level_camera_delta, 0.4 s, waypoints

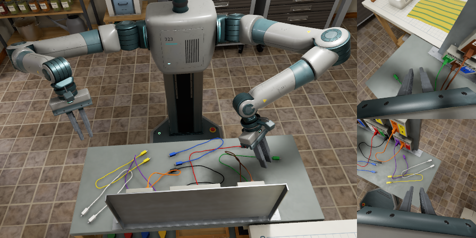R -383 776 588, 12 95 -29, -93 0 -37, 22. L 286 893 522, 37 86 -35, -67 -1 -74, 22. Base. Camera 1002, -4 77 64, 100 5 0

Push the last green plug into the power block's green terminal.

R500500500 L558525566503444505500 B500500500
